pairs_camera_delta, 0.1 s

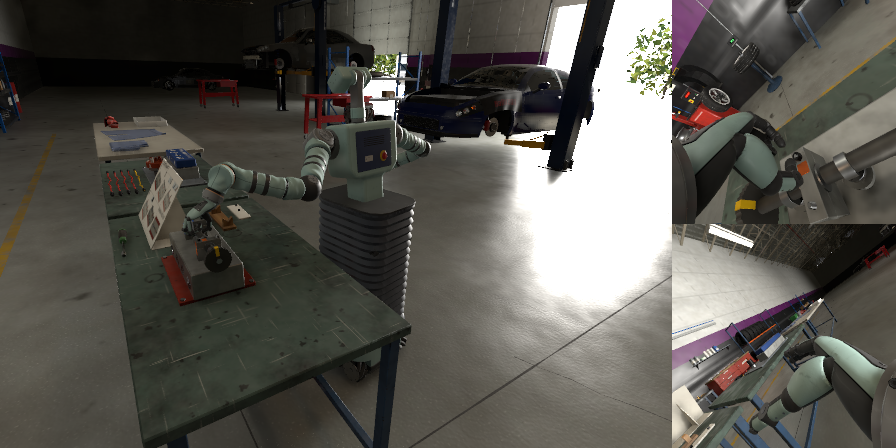R 45 -338 2160, -85 23 -47, -52 -42 74, 81, tips 13 -10 103, 18 89 104, 3 90 105. L -425 36 1143, -2 92 39, 70 -26 66, 11, tips 15 -22 91, 15 -56 92, 5 -36 62. Base. Camera 666, 2 -92 -38

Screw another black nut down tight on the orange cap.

R: position x=+0 y=+0 z=+0 rotation rx=-0.1 ry=+0.0 rz=+0.0 | L: position x=+0 y=-3 z=-1 rotation rx=+0.1 ry=+0.0 rz=+0.0 grip=-1 thumb thumb_x=+1 thumb_y=+1 thumb_z=+0 index index_x=+0 index_y=+0 index_z=+0 middle middle_x=+0 middle_y=+0 middle_z=+0 | base forward=+0 left=+0 turn_left=+0.0
